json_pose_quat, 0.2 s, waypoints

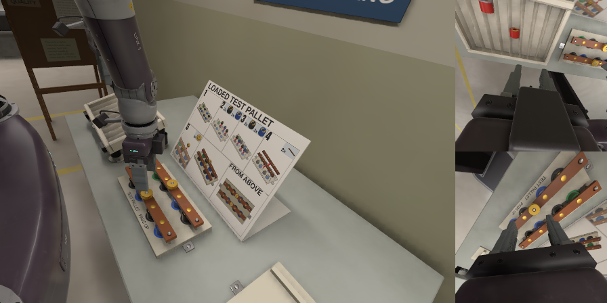R 305 123 131, 0 0 -100, 59 81 0, 60. L 321 442 265, 0 0 -100, 0 -100 0, 40. Base. Camera 183 -302 514, 54 62 -57, 80 -59 11
{"right": {"position": [0.305, 0.123, 0.131], "rotation": [0.002, -0.309, -0.951, 0.000], "gripper": 0.060}, "left": {"position": [0.321, 0.442, 0.265], "rotation": [0.001, 1.000, 0.002, 0.002], "gripper": 0.040}, "base": [0.000, 0.000, 0.000]}

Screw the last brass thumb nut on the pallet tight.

{"right": {"position": [0.304, 0.101, 0.169], "rotation": [0.004, -0.309, -0.951, 0.004]}, "left": {"rotation": [0.000, 1.000, 0.002, 0.003]}}
